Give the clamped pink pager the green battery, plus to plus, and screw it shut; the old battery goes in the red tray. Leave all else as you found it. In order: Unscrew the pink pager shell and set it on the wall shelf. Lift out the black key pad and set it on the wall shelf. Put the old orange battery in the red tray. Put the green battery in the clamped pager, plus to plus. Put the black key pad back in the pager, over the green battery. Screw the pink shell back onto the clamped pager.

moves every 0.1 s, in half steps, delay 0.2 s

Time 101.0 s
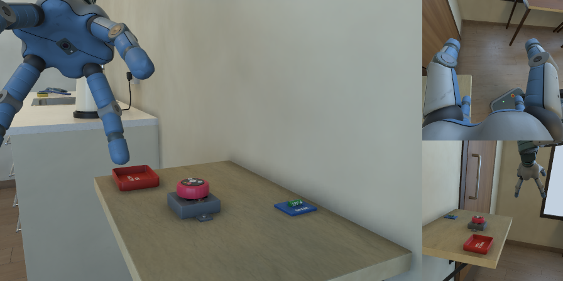C512 R464510331519564426411543515160t500407658i593500658m500593658r407500658e391458390

hold
B505500495
B518500483
B533499467
B545498455
R502502498 B550498451
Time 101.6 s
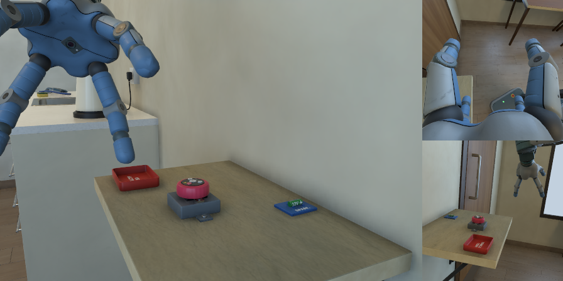C512 R467510331517564425412544518160t500407658i593500658m500593658r407500658e394458391

B548498455
B540499463
B526499476
R498498500
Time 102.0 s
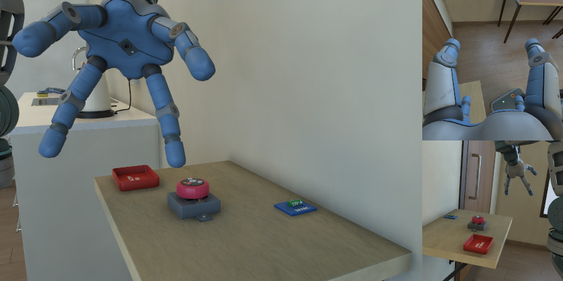C512 R480510330506564424415543530160t500407658i593500658m500593658r407500658e415458400

hold
hold
hold
hold
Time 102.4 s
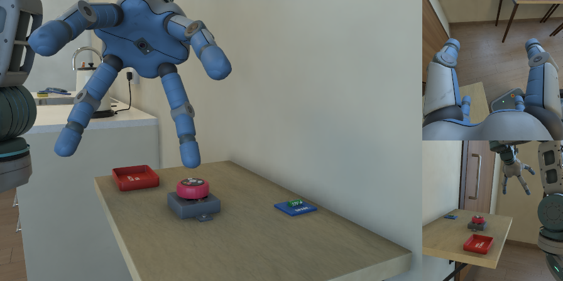C512 R482510329504564424416543532160t500407658i593500658m500593658r407500658e422458402

hold
hold
hold
R502504512504498499500t500508500i492500500m500492500r508500500
R504510524510492497500t500512500i488500500m500488500r512500500
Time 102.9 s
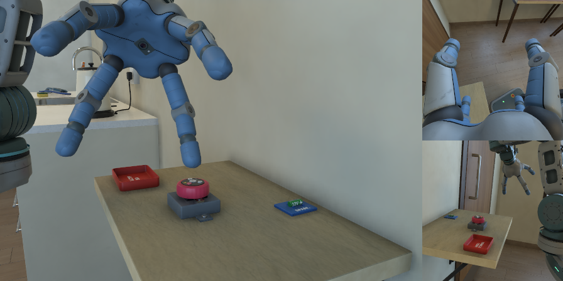C512 R483510330504564424416543532160t500407658i593500658m500593658r407500658e422458402

R506518542519482491500t500511500i489500500m500489500r511500500
R504522552530472485500t500511499i490500499m500490499r510500499
R505526560539462480500t500511500i489500500m500489500r511500500
R505526564545454475500t500511500i489500500m500489500r511500500
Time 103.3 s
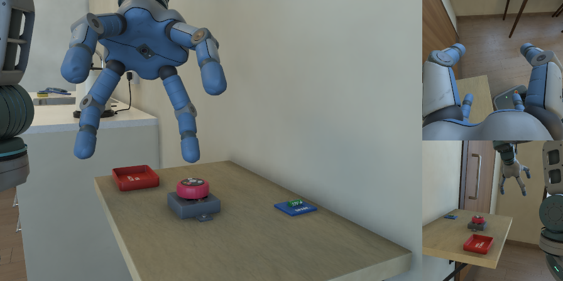C512 R484513336513571431415544529144t500419658i582500658m500582658r418500658e417457403

R505528564544450471500t500512500i489500500m500489500r511500500
R506528566542450468500t500511500i489500500m500489500r511500500
R506532570538450468500t500511500i489500500m500489500r511500500
R509532575532452471500t500512500i489500500m500489500r511500500
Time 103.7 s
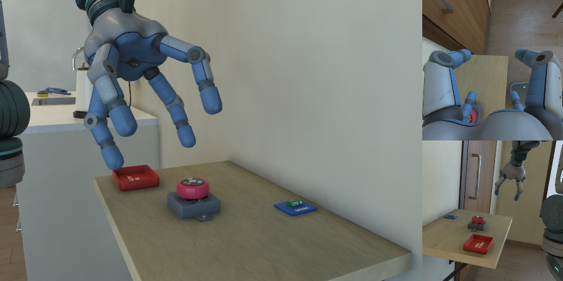C512 R486519350544582463416552516116t500434658i569500658m500569658r431500658e396454406

R512532581521454489500t500512500i489500500m500489500r511500500
R515536587508456511500t500510500i489500500m500489500r511500500
R519538586495458535500t500505500i490500500m500490500r510500500
R520536582488462552500t500503500i495500500m500495500r505500500
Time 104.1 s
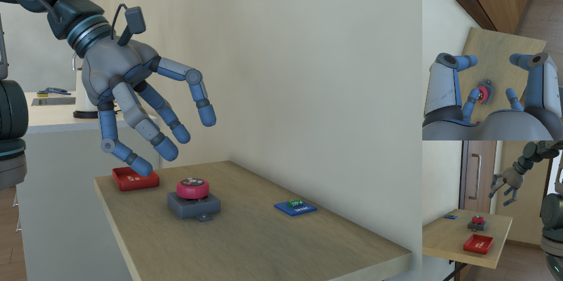C512 R488526367561579496421561499089t500448658i556500658m500556658r444500658e393454409

R520532582484464559500t500502499i497500499m500497499r503500499
R520532582486464559500t500508499i489500498m500489498r511500498
R517530576490468552500t500501500i498500500m500498500r502500500
R516528568494474543500t500498500
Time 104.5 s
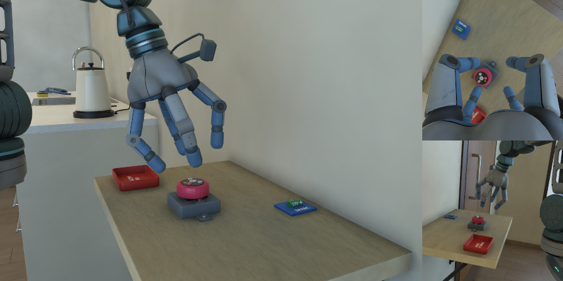C512 R491534384528596501408528471077t500453657i549500657m500549657r451500657e403454403

R510522553498484529500
R505516536500492514500t500498500
R503508518501496504500
hold
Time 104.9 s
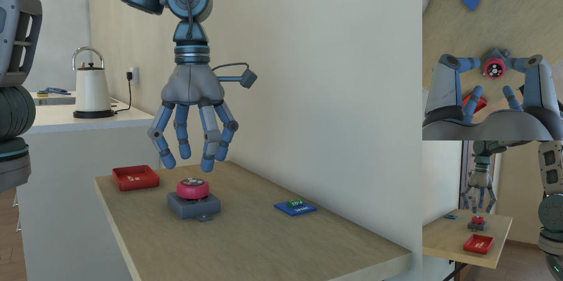C512 R494539397501600500410501455075t500452657i547500658m500547658r453500658e422458403

hold
hold
hold
R497504492500504500500
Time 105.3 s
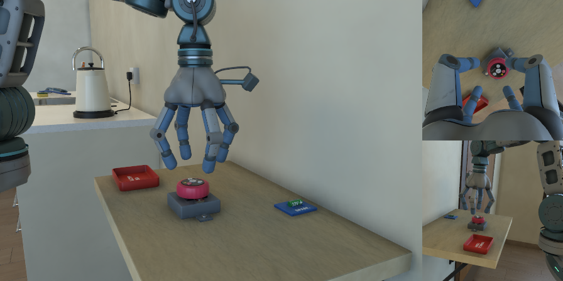C512 R494540399500600500411500454076t500452657i547500658m500547658r453500658e423458403

R494510485500510502500
R491522483500516502500
R494534487500520500500
R497536492500514500500
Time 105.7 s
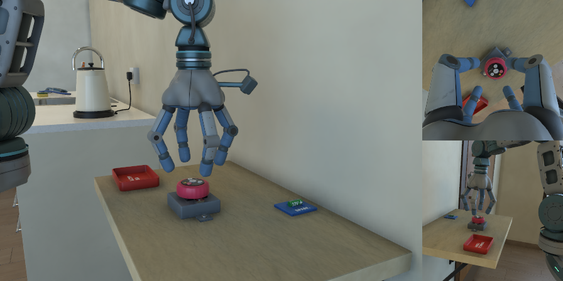C512 R493541397500600500410500457076t500452657i547500658m500547658r453500658e423458403

R500532498500506500500
R500526500
R498522500
R500512500
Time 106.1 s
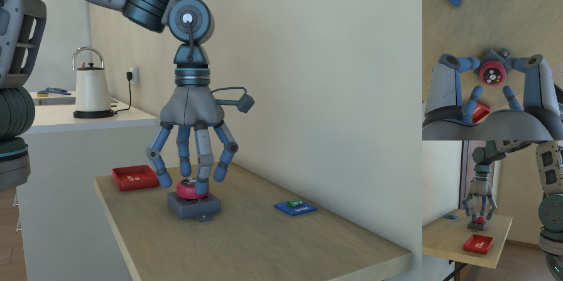C512 R492548395499600500406499466076t500452657i547500658m500547658r453500658e425459402

R500504500
hold
Rt500505500i495500500m500495500r505500500
R500500500
Ri495500500m500495500r505500500
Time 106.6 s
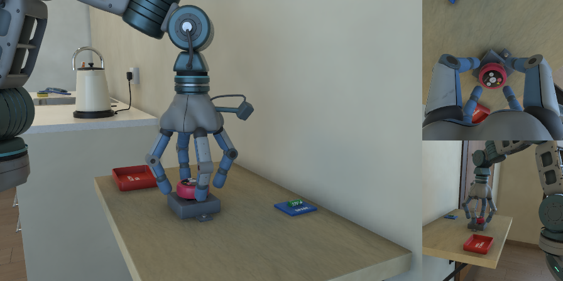C512 R492551396500600500406500466076t500452657i547500658m500547658r453500658e425459402

Rt500504500i495500500m500495500r505500500
Rt500504500i495500500m500495500r505500500
Rt500504500i495500500m500495500r505500500
Rt500504500i495500500m500495500r505500500
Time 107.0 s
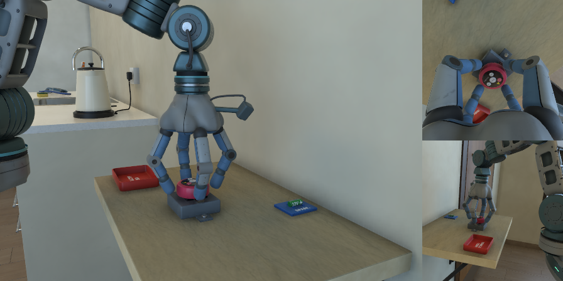C512 R492551396500600500406500466063t500458657i541500658m500541658r459500658e425459402

Rt500504500i498500500m500495500r505500500
Rt500504501i500500499m500499500r502500500
Rt500506498i488500496m500489496r511500496
Rt500513495i476500491m500477491r523500491
Rt500519491i467500485m500468485r531500485
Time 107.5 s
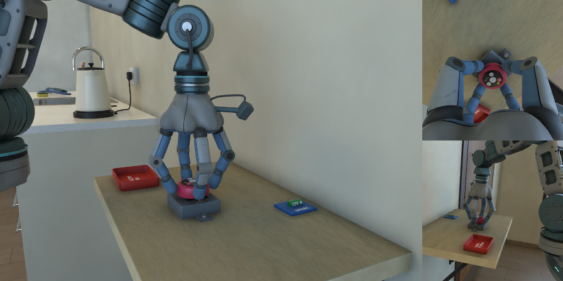C512 R492551396500600500406500466055t500462658i538500658m500537658r463500658e425459402

Ri469500486r530500486
Rm500470486
Rt500518493
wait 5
R500496500
hold
hold
R500496500500478498500
R500496500500452498500
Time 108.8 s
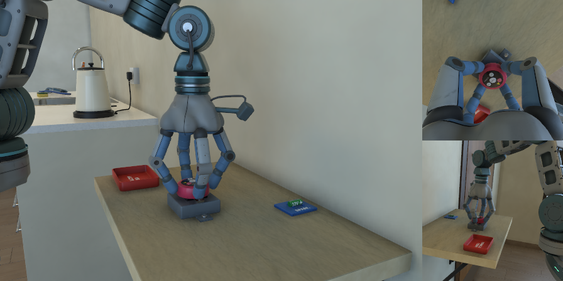C512 R492551396499600500406499466052t500464656i536500657m500535657r465500657e426459402

R500496500502424500500
R500496500502404500500
R500496500500392500500
R500496502500390500500
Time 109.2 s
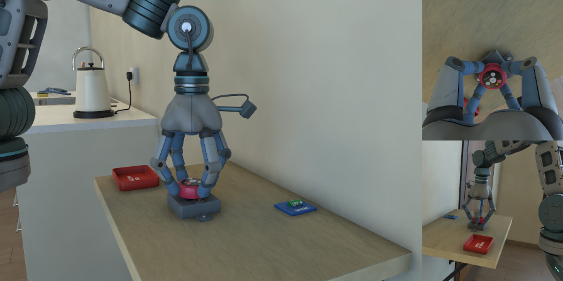C512 R492551395500600500421500439052t500464656i536500657m500535657r465500657e426459402

R500496502502390500500
R500496502502390500500
R500496502500390500500
R500496502500390500500
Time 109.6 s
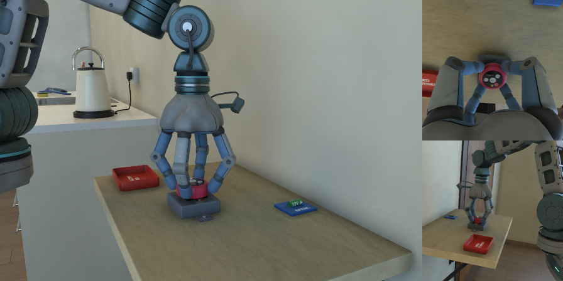C512 R492551395500600500487500401052t500464656i536500657m500535657r465500657e426459402

R500496502502392500500
R500496502502392502500
R500498502500390502500
R500498502500390500500e498502502
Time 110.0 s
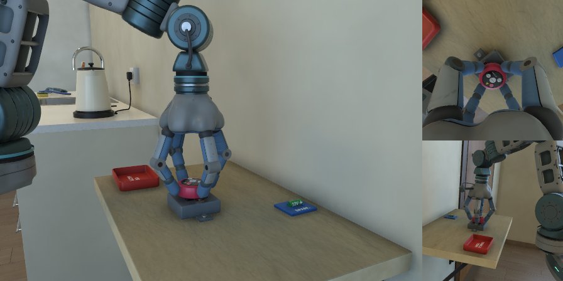C512 R492551395500600499561499421052t500464656i536500657m500535657r465500657e426458401

R498496502500390500500
R498496502500390500500
R498498502500390502500
R498498502500390502500
